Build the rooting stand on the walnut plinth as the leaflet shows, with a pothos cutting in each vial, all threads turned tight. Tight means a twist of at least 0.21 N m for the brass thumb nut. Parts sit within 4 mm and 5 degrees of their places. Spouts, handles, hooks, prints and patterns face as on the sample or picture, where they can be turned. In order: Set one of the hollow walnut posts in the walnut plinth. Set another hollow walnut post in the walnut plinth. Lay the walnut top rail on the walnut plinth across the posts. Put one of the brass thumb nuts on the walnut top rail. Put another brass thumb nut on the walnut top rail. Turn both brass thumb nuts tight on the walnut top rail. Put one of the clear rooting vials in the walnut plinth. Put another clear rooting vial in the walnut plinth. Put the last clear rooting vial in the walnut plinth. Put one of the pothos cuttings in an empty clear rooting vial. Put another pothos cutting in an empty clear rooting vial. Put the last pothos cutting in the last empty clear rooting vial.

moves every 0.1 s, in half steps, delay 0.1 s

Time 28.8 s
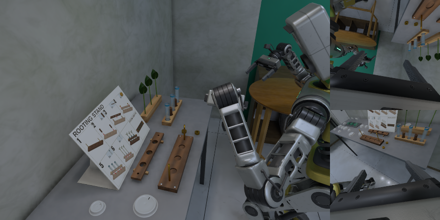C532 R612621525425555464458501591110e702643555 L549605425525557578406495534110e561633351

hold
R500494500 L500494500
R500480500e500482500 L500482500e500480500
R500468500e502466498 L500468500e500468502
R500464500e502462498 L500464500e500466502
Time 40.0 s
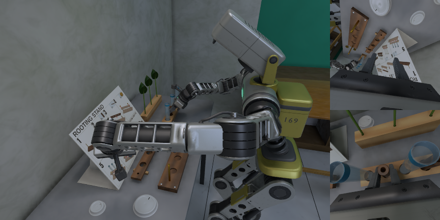C532 R494673525438577519529500596024e583651557 L455625382493582557401500489048e530576339

R520428489500492500500
R538428479500486500500
R550442461500480500500
R553458444500474500500
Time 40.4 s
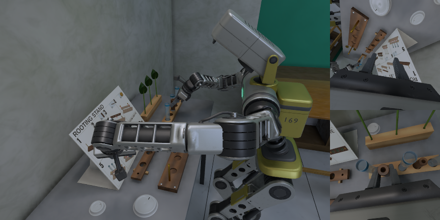C532 R499658522437576514522500598024e581647559 L455625382493582557401500489048e530576339

R535470424500468498500
R511478407500464498500
R485484395500464500500 L500500500
R470488390500464500500
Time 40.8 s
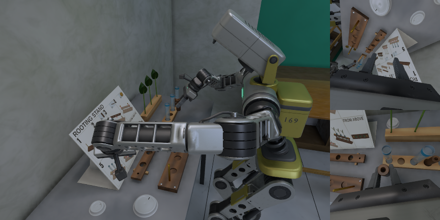C532 R505652505436577499498500600024e577646558 L455625382493582557401500489048e530576339

R460492392500466500500
R457496395498466500500
R453498398498468500500
R449498399498470500500
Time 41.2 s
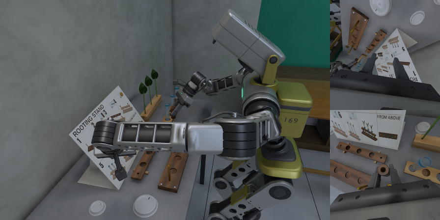C532 R496651482438577483473500596024e561647547 L455625382493582557401500489048e530576339

R449498399500470500500
R455498398500468502500
R462496394499468502500
R470494392498468500500
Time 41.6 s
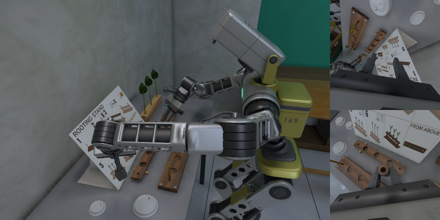C532 R486651460444577470452499588024e548645534 L455625382493582557401500489048e530576339

R480492390498466500500
R492490389498464500500
R507488389498464500500
R521486390498464500500
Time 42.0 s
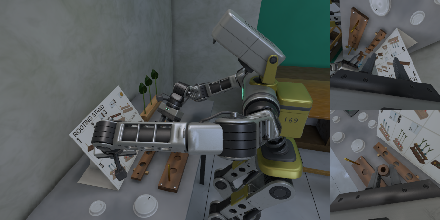C532 R483649437453577456432500573024e539641519 L455625382493582557401500489048e530576339

R537484395500464500500
R549480402500466500500
R552482418498470500500e491492447
R549484437498476500500e496498458
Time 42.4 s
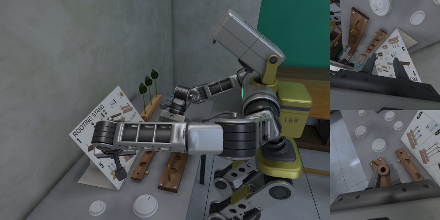C532 R491645415466577446415500553024e534637506 L455625382493582557401500489048e530576339

R534490461500486500500
R518494481500494500500
R507498494
hold
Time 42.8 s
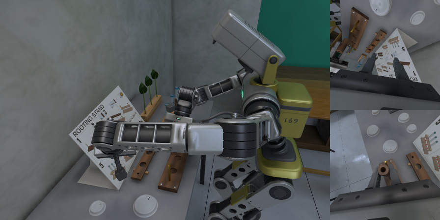C532 R498643408471577443411500545024e533636499 L455625382493582557401500489048e530576339

R500500500
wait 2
R496502491
R489502480
R479504464
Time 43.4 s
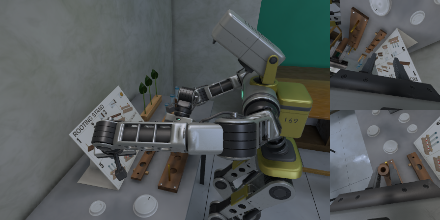C532 R497644406471577442411500545024e533636499 L455625382493582557401500489048e530576339

R474506453e493476463
R479512462e494476475
R489516480e496486491
R496520493
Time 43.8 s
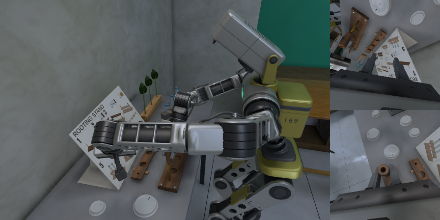C532 R493646398471577443411500545024e532632492 L455625382493582557401500489048e530576339

R498524499
R498534500
R500548502
R500564500
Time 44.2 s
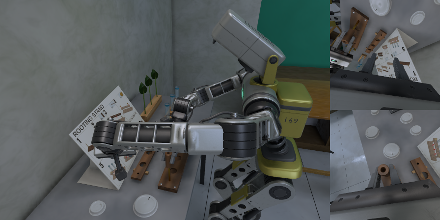C532 R492652398471576442411500545024e533633493 L455625382493582557401500489048e530576339

R500572500
R500572500
R500564500
R500544500
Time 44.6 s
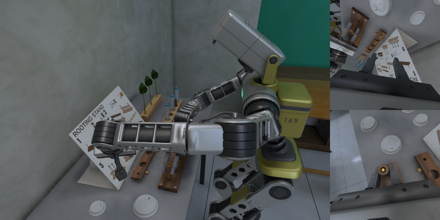C532 R492667398471576442411500545024e536640494 L455625382493582557401500489048e530576339

R500522500
R500508500
hold
hold
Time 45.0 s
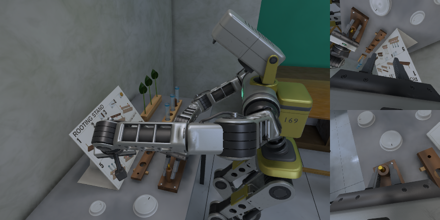C532 R492671398471576442411500545024e537643494 L455625382493582557401500489048e530576339

R500500500500500500515
hold
hold
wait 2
R503494503
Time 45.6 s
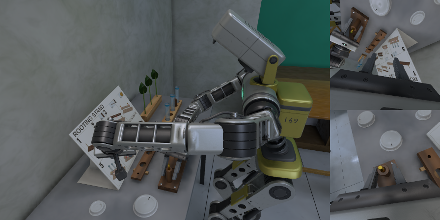C532 R492671398471576442411500545039e537643494 L455625382493582557401500489048e530576339

R504486509
R509468522
R515454536
R520450559500508500500
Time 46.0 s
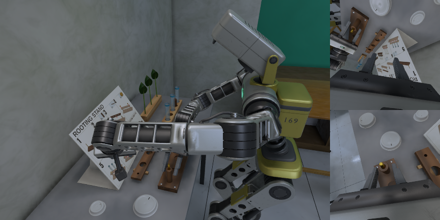C532 R494667401471576442411500545039e536642497 L455625382493582557401500489048e530576339

R523456579500518500500
R521466596500526500500e513510573
R519474605502530500500e520514575
R516482609501530498500
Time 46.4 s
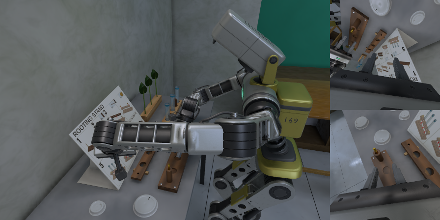C532 R498658418463576447418500557039e537642510 L455625382493582557401500489048e530576339

R514486612500532498500
R513490614500532500500
R510492613502532500500
R506494614502532500500
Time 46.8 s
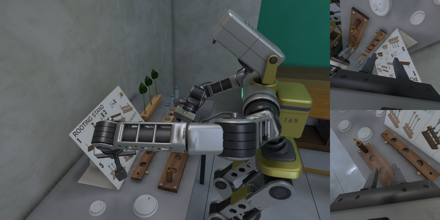C532 R501655442452576457433500574039e543644527 L455625382493582557401500489048e530576339

R507494616500532498500
R507498616500532498500
R504498614502532500500
R503500615502532500500
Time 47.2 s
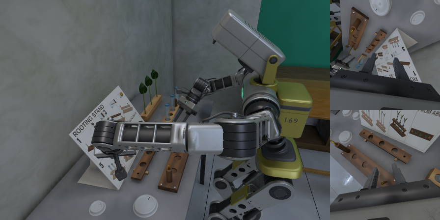C532 R503653466443576469452500588039e554644542 L455625382493582557401500489048e530576339

R503502616500532500500
R505504616500532500500
R506504614500532500500
R508506613500532500500
